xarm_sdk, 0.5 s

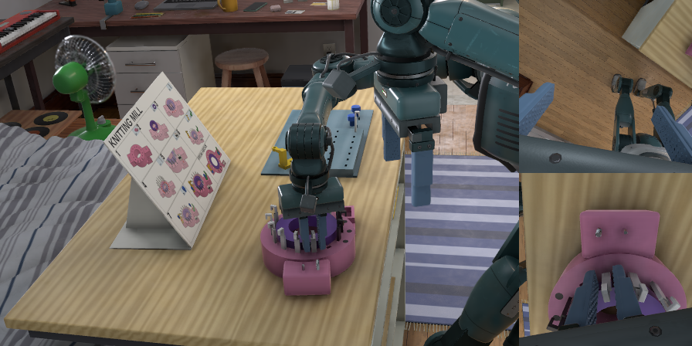R 459 -15 74, 0 0 -100, 100 4 0, 18. L 387 331 388, 0 0 -100, 0 -100 0, 110. Base. Camera 608 1077 800, -5 -89 -46, -99 11 -10
right.set_servo_cartesian([458.5, -14.6, 73.9, 179.7, -0.2, 92.0])
right.set_gripper_position(140)
left.set_servo_cartesian([387.2, 331.1, 387.6, 180.0, 0.0, 0.0])
left.set_gripper_position(850)
base.move(0.0, 0.0, 0.0)

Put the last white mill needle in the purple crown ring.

right.set_servo_cartesian([443.5, -46.2, 136.6, 179.8, -0.2, 85.4])
base.move(-0.1, 0.0, 0.0)
